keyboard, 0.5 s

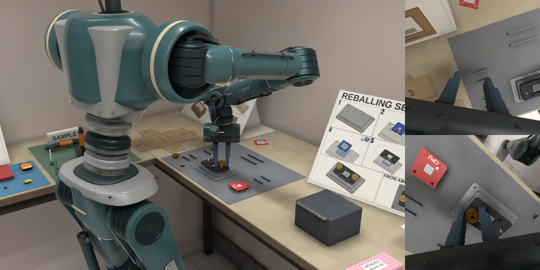R 49 589 1315, -1 100 0, -100 -1 9, 23. L 30 523 1544, 19 98 0, 5 -1 -100, 40. Base. Camera 638, -1 35 93, 100 2 0

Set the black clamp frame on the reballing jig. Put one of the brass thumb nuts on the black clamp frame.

R> r1 x5
